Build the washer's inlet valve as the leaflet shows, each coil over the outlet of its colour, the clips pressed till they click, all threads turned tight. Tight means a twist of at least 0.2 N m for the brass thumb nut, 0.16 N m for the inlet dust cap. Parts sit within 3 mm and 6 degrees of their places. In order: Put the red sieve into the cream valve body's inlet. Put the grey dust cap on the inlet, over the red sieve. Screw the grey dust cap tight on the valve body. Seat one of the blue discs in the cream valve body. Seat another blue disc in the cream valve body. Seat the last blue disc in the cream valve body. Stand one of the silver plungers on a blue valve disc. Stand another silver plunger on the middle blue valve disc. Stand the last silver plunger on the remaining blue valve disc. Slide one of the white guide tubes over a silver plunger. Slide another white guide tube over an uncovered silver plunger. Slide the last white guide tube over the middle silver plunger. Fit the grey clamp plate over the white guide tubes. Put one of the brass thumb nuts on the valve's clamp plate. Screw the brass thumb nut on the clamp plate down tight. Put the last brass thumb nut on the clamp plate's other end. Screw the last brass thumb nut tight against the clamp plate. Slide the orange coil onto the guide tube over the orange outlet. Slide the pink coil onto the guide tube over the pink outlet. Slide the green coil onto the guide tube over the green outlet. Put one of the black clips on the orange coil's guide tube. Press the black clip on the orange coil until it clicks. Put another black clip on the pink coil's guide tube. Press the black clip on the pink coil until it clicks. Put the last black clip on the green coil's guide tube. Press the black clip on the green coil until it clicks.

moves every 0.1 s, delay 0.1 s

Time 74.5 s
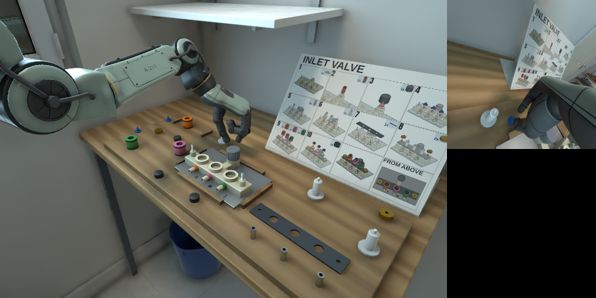C531 R505592422500600500600500499006t520538648i521574650m508552590r486548580e431531344

hold
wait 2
R500503500500505500500
R500505499500509500500
R500509499500507500500
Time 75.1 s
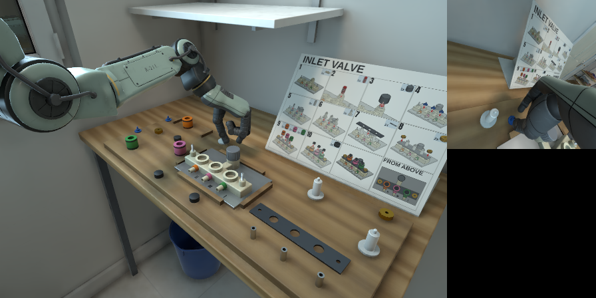C531 R505594422500600500600500490006t520538648i521574650m508552590r486548580e431530346

R499513500
R499511500500501500500
R500507500t500501500
Rt500504500i500497500
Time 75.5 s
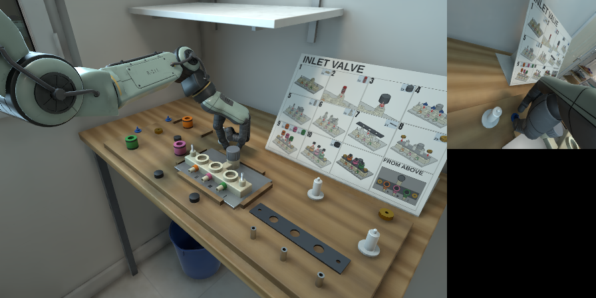C531 R505599422500600500599500489006t520538648i521574650m508552590r486548580e432529347

R500501500
Rt500503500i500497500
Rt500503500i500497500
Ri500497500
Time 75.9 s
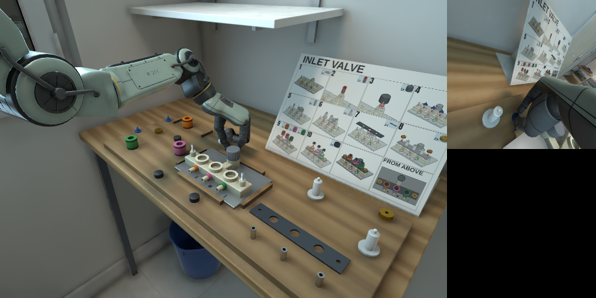C531 R505599422500600500599500489000t520542648i521571650m508552590r486548580e432529347

Rt500503500i501496500
Rt499503500i500496500
Rt499503500i500496500
Rt500501500i500499500
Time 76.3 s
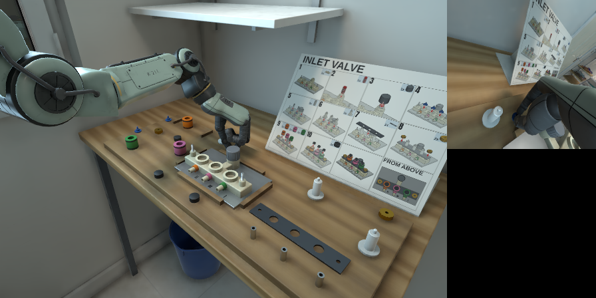C531 R505599422500600500599500489000t519545649i522567650m508552590r486548580e432529347

Rt501502499i501497499m500500499r500500499
Rt501504498i501496498m500500496r500500496
Rt501505499i501495499
Rm500500496r500500496
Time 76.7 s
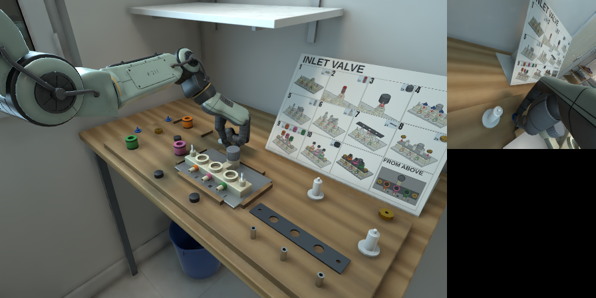C531 R505599422500600500599500489000t520545648i522566650m508552586r487549576e432529347

Rt500504499m500500496r500500497
Rm500500496r500500497
R500500500m500500496r500501497
R500497500
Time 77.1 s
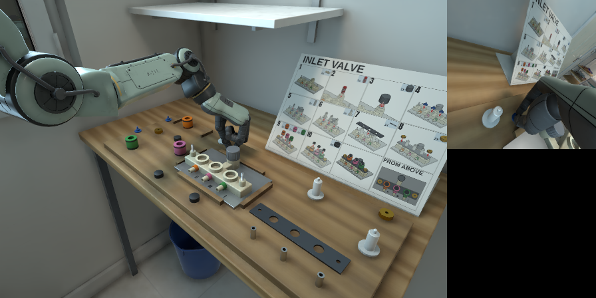C531 R505598422500600500599500489000t520545648i522566650m508553581r486549572e432529347

R500492500
R499485499
R499479498500498500500
R497473493500493500500
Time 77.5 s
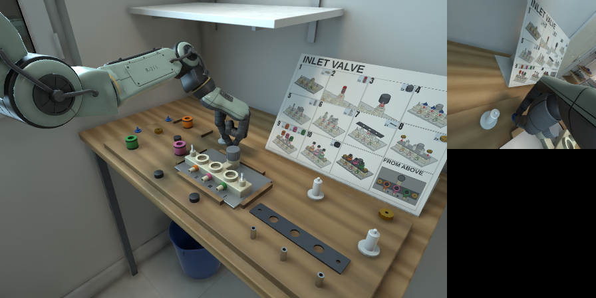C531 R505592422500600500599500490000t519545648i522566650m508552580r486550572e431530345

R495469487500489499500
R491474477500488499500
R487483466500487499500
R484490459500487499500
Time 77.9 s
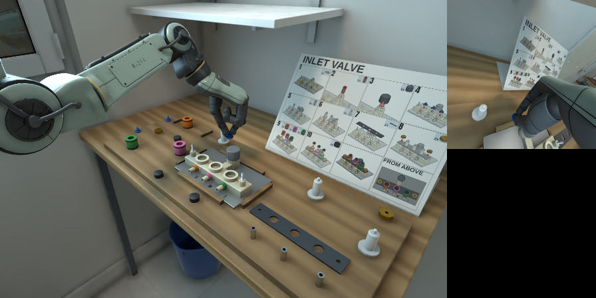C531 R501581412502600501600498508000t519545648i522566650m508552580r486550572e425537332

R483494457500486499500
R484501460500486499500
R486508464500486499500
R490513474500488500500
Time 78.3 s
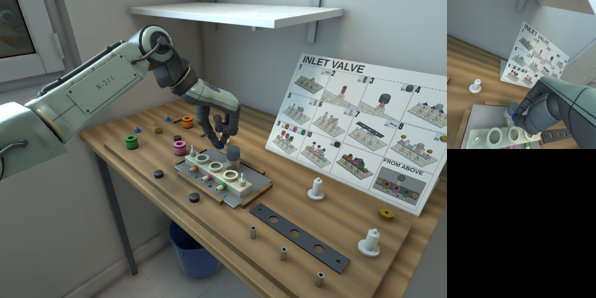C531 R494582392504600502595496532000t519545648i522566650m508552580r486550572e414542313

R495516487500492500500
R498514496499496500500
R500508499t502504499r500501499
R500503500
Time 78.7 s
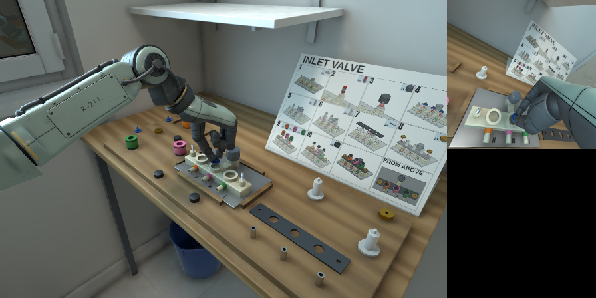C531 R494586390503600501593496537000t520545648i522566650m508552580r486550571e411542308

hold
hold
hold
hold
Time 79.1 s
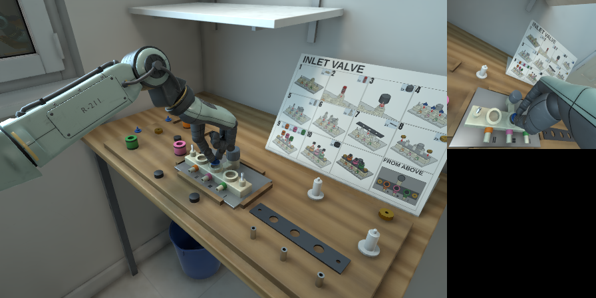C531 R494586390504600502593496537000t520545648i522566650m508552580r486551571e411542308

hold
hold
R499502499502499497500
R499504499503499495500
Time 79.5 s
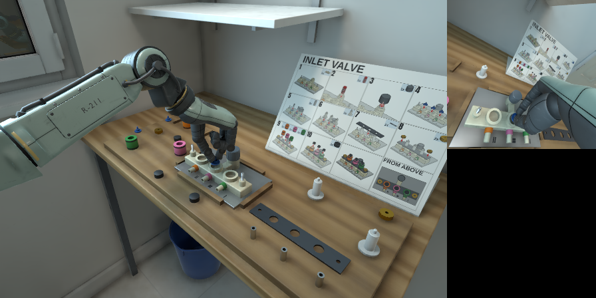C531 R494587390505600503593494537000t520545648i522566650m508552580r486551571e410542307

R499505500502500497500
R499505500
R500506500
R500505500t500503499i500497499
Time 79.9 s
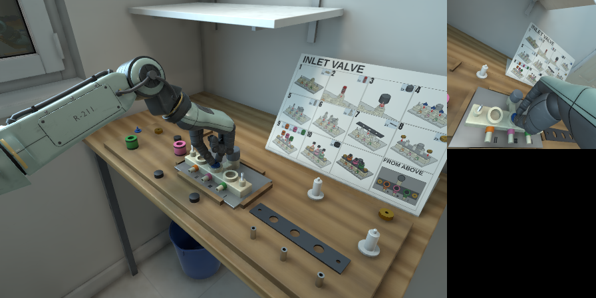C531 R494590390508600504592491537000t520545648i522566650m508552580r486551571e409543306

R500503500t500501500i500499500
Rt500499500i500501500
hold
Rt500499500i500501500
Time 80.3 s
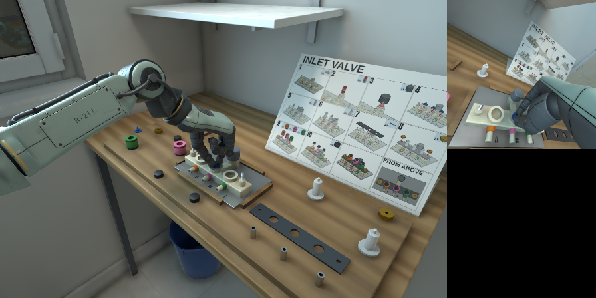C531 R494590390508600505592491537000t520545648i522567651m508552580r486551571e409543306

Rt500498500i500501500
Rt501496500i500503500
Rt500492500i499506499m500500503r500499503
Rt500491501i499506500m500501504r500498505
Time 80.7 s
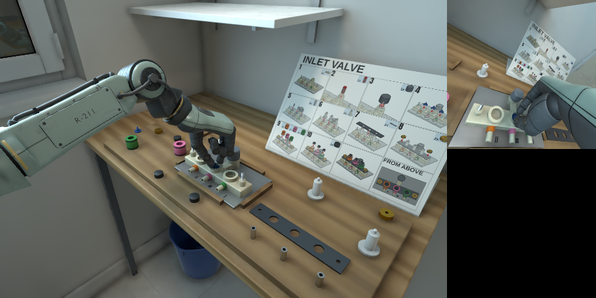C531 R494590390508600505592491537003t520539648i522571650m508552582r487550573e409543306

Rt499492501i499504500m500501505r500499506
Rt499499500m500501504r500499505
R500499500t500503500
R500497500t500504500m500500502r500500502
